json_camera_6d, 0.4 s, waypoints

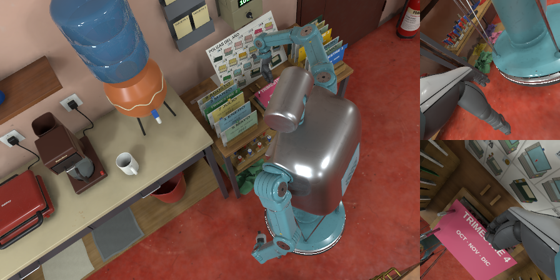R 337 -316 1865, 52 85 -6, -17 17 97, 0, tips 18 52 118, 22 63 127, 4 61 126. L 284 566 1854, 18 59 79, 4 80 -60, 96, tips 15 12 123, 21 -106 124, 4 -106 125. Base. Camera 2327, -17 -47 -87
{"right": {"position": [0.337, -0.316, 1.865], "rotation": [-0.836, 0.496, -0.233, -0.170, 0.169, 0.971], "gripper": 0.000, "thumb": [0.018, 0.052, 0.118], "index": [0.022, 0.063, 0.127], "middle": [0.004, 0.061, 0.126]}, "left": {"position": [0.284, 0.566, 1.854], "rotation": [0.984, -0.140, -0.114, 0.043, 0.797, -0.603], "gripper": 0.096, "thumb": [0.015, 0.012, 0.123], "index": [0.021, -0.106, 0.124], "middle": [0.004, -0.106, 0.125]}, "base": [0.000, 0.000, 0.000]}

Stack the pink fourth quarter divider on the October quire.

{"right": {"position": [0.339, -0.311, 1.873], "rotation": [-0.833, 0.504, -0.227, -0.165, 0.164, 0.973], "gripper": 0.000, "thumb": [0.019, 0.060, 0.114], "index": [0.021, 0.058, 0.126], "middle": [0.004, 0.058, 0.125]}, "left": {"position": [0.284, 0.566, 1.854], "rotation": [0.984, -0.140, -0.114, 0.043, 0.797, -0.603], "gripper": 0.096, "thumb": [0.015, 0.012, 0.123], "index": [0.021, -0.106, 0.124], "middle": [0.004, -0.106, 0.125]}, "base": [0.000, 0.000, 0.000]}
